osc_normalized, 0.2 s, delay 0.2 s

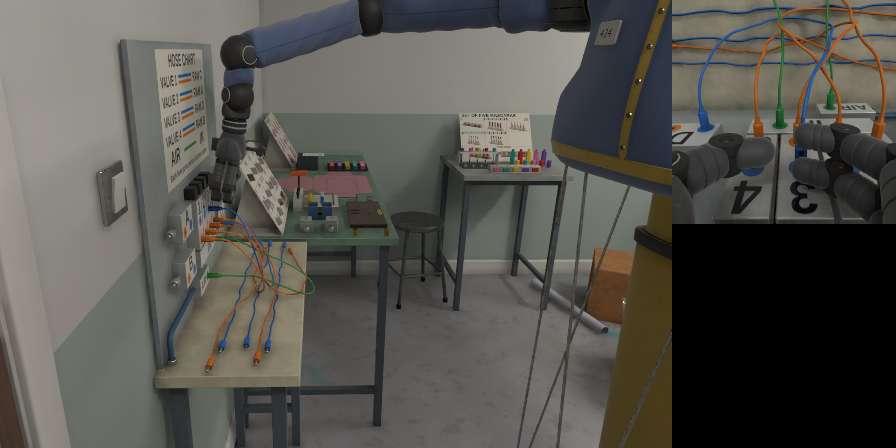R 844 -534 241, 16 -5 -99, 28 96 -1, 14, tips 0 -19 159, 15 17 160, -15 17 160. Base. Camera 870 772 606, -22 -92 -32, -97 23 1

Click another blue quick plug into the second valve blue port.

[-0.129, -0.178, -0.062, 0.003, -0.005, -0.237, 0.82, 0.000, 0.000, 0.000, 0.000, 0.000, 0.000, 0.000, 0.000, 0.000, 0.000, 0.000, 0.000]
